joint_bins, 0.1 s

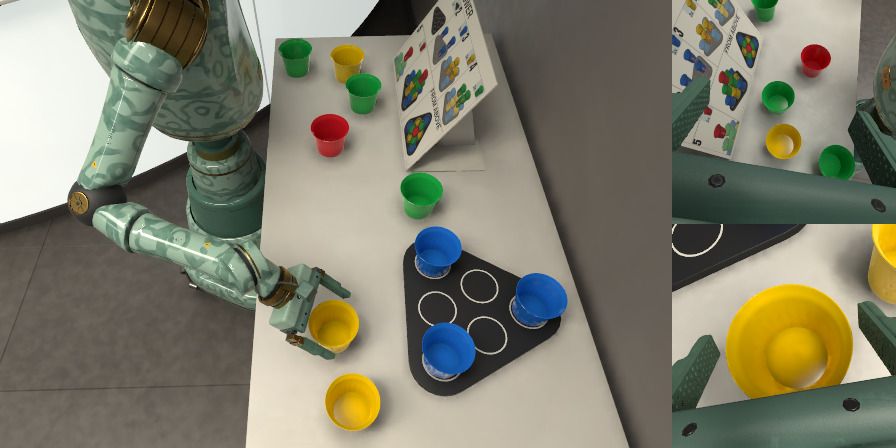R joints -39 28 45 110 -141 52 -23, 270 -600 73, 68 -24 -69, -33 -94 0, 110. L joints 71 63 -35 112 -88 103 -74, 389 213 444, 4 -76 -65, -99 5 -11, 110. Torso joints 426. Base. Camera 249 -931 899, 4 55 -83, 100 -9 -1

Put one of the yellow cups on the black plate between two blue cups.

128 128 128 128 128 128 128 188 128 128 128 128 128 128 128 255 128 128 128 128
